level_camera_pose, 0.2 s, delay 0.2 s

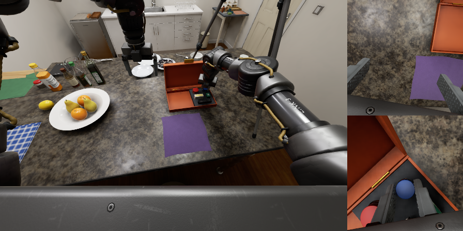R 226 549 639, 13 93 35, 94 0 -35, 29. L -141 319 476, 0 100 0, 100 0 0, 110. Base. Head 0 54. Camera 601, 0 81 59, 100 0 0
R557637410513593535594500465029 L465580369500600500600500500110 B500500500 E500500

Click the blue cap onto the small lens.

R556640410513593535594500465000
